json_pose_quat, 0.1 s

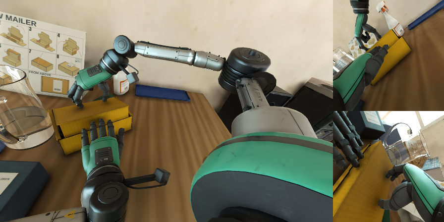R 594 -204 861, 25 -5 -97, 19 98 -1, 61, tips 15 9 124, 25 85 125, 6 85 125, -10 40 66, -21 40 59. L 408 -162 790, 40 -16 -90, -84 33 -43, 29, tips 55 -104 75, 27 -143 97, 4 -153 103, -18 -145 97, -40 -123 85. Base. Head -49 26. Camera 198 -69 1154, 43 -68 -60, -71 -66 23
{"right": {"position": [0.594, -0.204, 0.861], "rotation": [0.126, 0.094, 0.987, -0.016], "gripper": 0.061, "thumb": [0.015, 0.009, 0.124], "index": [0.025, 0.085, 0.125], "middle": [0.006, 0.085, 0.125], "ring": [-0.010, 0.040, 0.066], "little": [-0.021, 0.040, 0.059]}, "left": {"position": [0.408, -0.162, 0.790], "rotation": [0.124, -0.549, 0.807, -0.181], "gripper": 0.029, "thumb": [0.055, -0.104, 0.075], "index": [0.027, -0.143, 0.097], "middle": [0.004, -0.153, 0.103], "ring": [-0.018, -0.145, 0.097], "little": [-0.040, -0.123, 0.085]}, "base": [0.000, 0.000, 0.000], "head": [-0.850, 0.450]}

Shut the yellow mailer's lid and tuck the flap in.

{"right": {"position": [0.592, -0.203, 0.857], "rotation": [0.123, 0.089, 0.988, -0.020], "index": [0.027, 0.084, 0.125]}, "left": {"position": [0.406, -0.162, 0.820], "rotation": [0.110, -0.555, 0.809, -0.160], "gripper": 0.031, "middle": [0.004, -0.155, 0.100], "ring": [-0.018, -0.145, 0.098], "little": [-0.040, -0.122, 0.085]}, "head": [-0.849, 0.451]}
